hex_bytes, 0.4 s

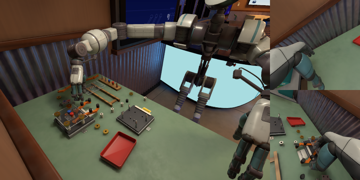R -294 482 646, 3 100 -1, 0 -1 -100, 52, tips 21 21 153, 33 93 155, 9 94 154. L 311 358 222, -1 100 0, 55 1 84, 119, tips 21 14 152, 30 -130 154, 6 -130 154. Base. Camera 600, 2 56 83, 100 -4 0

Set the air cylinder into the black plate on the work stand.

3796BF83081C7FD57C90880080080080080D800800800800800800800800800800000800800800800800800800800800800800800
